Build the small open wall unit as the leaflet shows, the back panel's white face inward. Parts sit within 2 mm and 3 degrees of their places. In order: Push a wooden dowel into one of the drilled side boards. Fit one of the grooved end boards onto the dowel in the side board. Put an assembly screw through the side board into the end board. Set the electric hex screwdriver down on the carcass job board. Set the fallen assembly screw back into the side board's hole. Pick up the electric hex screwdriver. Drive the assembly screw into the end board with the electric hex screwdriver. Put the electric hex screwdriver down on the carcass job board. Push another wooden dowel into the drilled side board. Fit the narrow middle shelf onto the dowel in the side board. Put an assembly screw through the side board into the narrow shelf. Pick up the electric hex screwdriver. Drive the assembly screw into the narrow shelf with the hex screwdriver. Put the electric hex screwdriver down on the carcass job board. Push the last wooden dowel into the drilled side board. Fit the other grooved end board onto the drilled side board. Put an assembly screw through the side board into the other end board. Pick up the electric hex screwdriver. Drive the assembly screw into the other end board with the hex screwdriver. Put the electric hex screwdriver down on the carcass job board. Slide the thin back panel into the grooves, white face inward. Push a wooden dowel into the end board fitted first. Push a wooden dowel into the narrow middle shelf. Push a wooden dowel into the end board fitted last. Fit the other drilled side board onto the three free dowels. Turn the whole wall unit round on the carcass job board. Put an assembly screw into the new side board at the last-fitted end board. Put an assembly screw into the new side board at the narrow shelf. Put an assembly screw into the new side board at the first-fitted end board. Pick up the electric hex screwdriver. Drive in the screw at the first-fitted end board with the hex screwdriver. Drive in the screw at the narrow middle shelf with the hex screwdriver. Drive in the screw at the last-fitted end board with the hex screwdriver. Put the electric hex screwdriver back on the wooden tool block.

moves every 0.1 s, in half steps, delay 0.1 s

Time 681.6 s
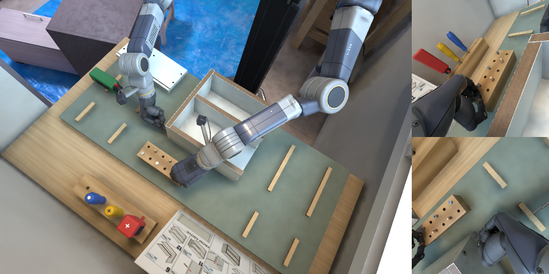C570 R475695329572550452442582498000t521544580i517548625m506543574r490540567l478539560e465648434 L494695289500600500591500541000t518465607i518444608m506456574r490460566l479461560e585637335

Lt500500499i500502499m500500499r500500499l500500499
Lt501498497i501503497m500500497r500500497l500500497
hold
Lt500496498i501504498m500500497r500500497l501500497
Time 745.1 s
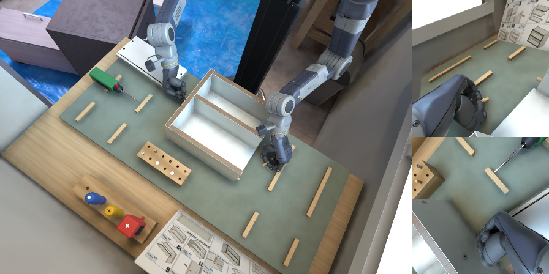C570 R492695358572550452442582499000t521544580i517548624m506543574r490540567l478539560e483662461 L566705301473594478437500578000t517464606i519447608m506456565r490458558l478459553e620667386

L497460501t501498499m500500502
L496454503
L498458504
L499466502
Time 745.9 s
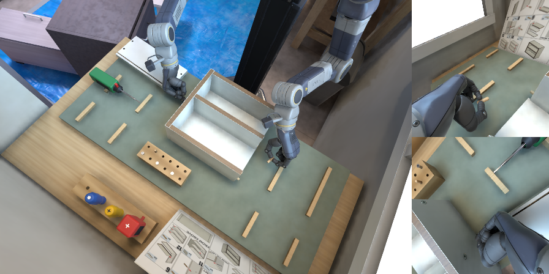C570 R492695358572550452442582499000t521544580i517548624m506543574r490540567l478539560e483662461 L566692301473594478437500578000t518464606i519447608m506456567r490458560l478459554e620667382

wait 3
R501502503 L498500504500506500500e513496500
R504502502 L498500504498512499500
R507502499 L498502504498518499500
R508502497 L496502507500526500500
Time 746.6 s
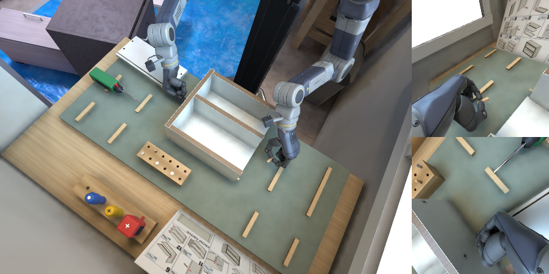C570 R493695358572550452442582499000t521544580i517548624m506543574r490540567l478539560e483662461 L566692301472594479442501581000t518464606i519447608m506456567r490458560l478459554e622666384

R505502498 L496502507500532500500
R504504500 L498504508500536500500
L497504510500536500500e576464477
L497502510500534500500e582452464
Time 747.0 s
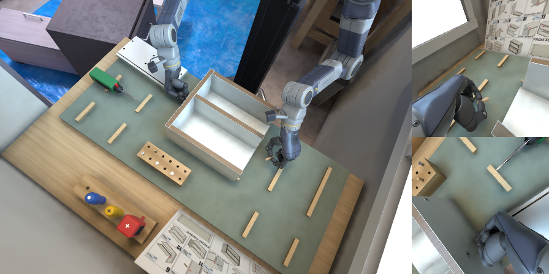C570 R494695357572550452442582499000t521544580i517548624m506543574r490540567l478539560e484662460 L566693302468594487464501593000t518464606i519447608m506456567r490458560l478459554e634662382

L498502508500536500500e572452470
L498504508500536500500e560456480
L497504510500534500500e555456481
L497504510500534500500
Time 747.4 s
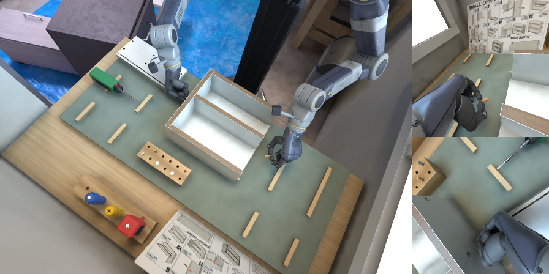C570 R495695357572550452442582499000t521544580i517548624m506543574r490540567l478539560e484662460 L565694304466594496490501600000t518464606i519447608m506456567r490458560l478459554e646653376

L497502510500536500500
L497504510500536500500
L495504509500536500500
L493504510500536500500
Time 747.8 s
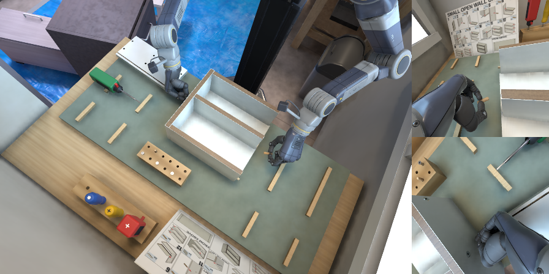C570 R494695357572550452442582499000t521544580i517548624m506543574r490540567l478539560e484662460 L565694306466594506518500598000t518464606i519447608m506456567r490458560l478459554e654643370

L492508511500534500500
L490510515500532500500
L488512514500532500500
L486514513500528500500e509442453
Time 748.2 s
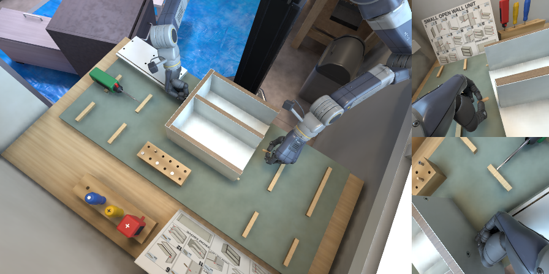C570 R494695357572550452442582499000t521544580i517548624m506543574r490540567l478539560e484662460 L564696308469594514543500590000t518464606i519447608m506456567r490458560l478459554e658631360

L489512512502520501500e504458466
L492506511502514501500e504464475
Le504472484
L496502507
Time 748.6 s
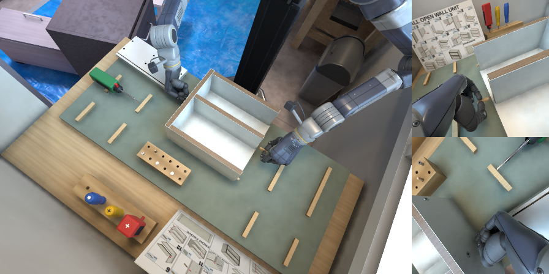C570 R494695356572550452442582499000t521544580i517548624m506543574r490540567l478539560e484662460 L562698310471594519555500583000t518464606i519447608m506456567r490458560l478459554e658626355

hold
hold
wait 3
L497502510
hold
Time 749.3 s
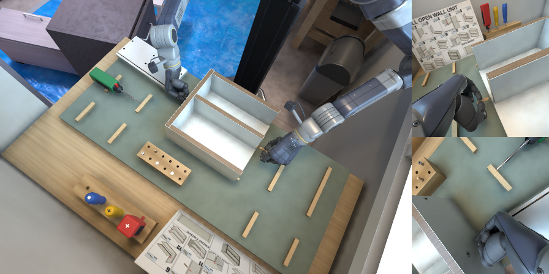C570 R494695357572550452442582499000t521544580i517548624m506543574r490540567l478539560e484662460 L562698310471594519555500584000t518464606i519447608m506456567r490458560l478459554e658627355

hold
hold
L494502508
L493502510
L492500511
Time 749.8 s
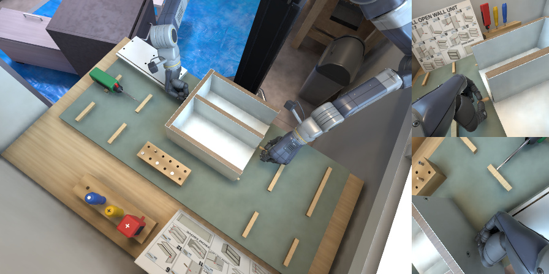C570 R494695357572550452442582499000t521544580i517548624m506543574r490540567l478539560e484662460 L562698310471594519555500584000t518464606i519447608m506456567r490458560l478459554e657628356

L492500511
L490502511
L491502509
L494502508
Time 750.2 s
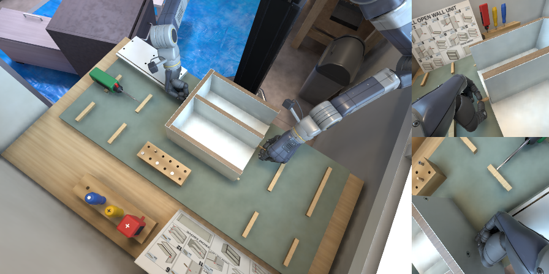C570 R494695357572550452442582499000t521544580i517548624m506543574r490540567l478539560e484662460 L561698311471594519555500584000t518464606i519447608m506456567r490458560l478459554e657629356

L494500508
L494500508
L494500508
L495502509
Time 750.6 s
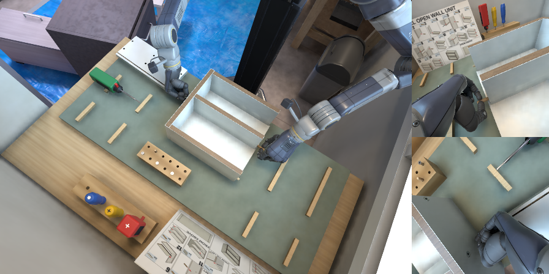C570 R494695357572550452442582499000t521544580i517548624m506543574r490540567l478539560e484662460 L560698312471594519555500584000t518464606i519447608m506456567r490458560l478459554e657630356

L495502509
Lt500499500i501503498r500500501l501500501
hold
hold
Li500504498
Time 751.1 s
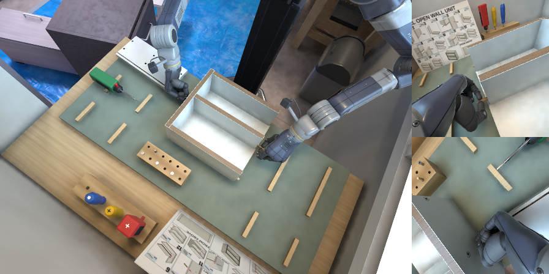C570 R494695356572550452442582499000t521544580i517548624m506543574r490540567l478539560e484662460 L560698312471594519555500584000t518464606i519446608m506456568r490458561l479459555e656630356

Lt500498500r500500499l500500499
Lt500497499i501504497m500500499
Li501505497m500500498r500500498
Ll500500499
Lm500500498r500499498
Ll500499499
